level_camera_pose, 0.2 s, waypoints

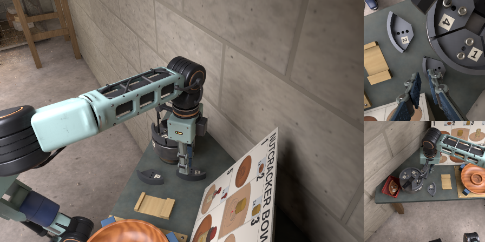R 3 608 569, 0 100 0, 35 0 94, 18. Base. Camera 674, -1 62 78, 100 1 0
R501652392500600500535500594018 B500500500

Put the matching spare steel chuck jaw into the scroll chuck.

R501652392500600500534500594018
